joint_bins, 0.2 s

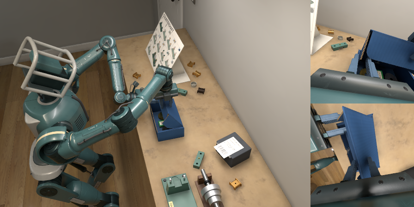R joints 113 6 -105 58 -63 90 -41, 550 -20 161, 0 5 -100, 100 -1 0, 32. L joints 111 24 -127 124 -163 84 126, 530 96 104, 96 1 -27, 3 -100 4, 22. Torso joints 320. Base. Camera 352 -1061 1203, 10 71 -69, 98 -20 -7

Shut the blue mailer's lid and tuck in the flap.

128 128 128 129 128 128 128 72 141 128 116 145 125 128 132 51 128 128 128 128
